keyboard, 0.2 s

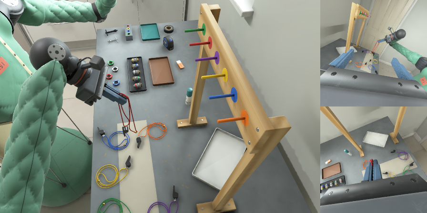R -113 493 405, 68 73 -1, -2 0 -100, 2. L -120 393 841, 18 16 -97, -96 -18 -21, 110. Camera 833, -1 79 61, 100 1 0

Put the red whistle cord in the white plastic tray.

R> d12 f7 s1 x2
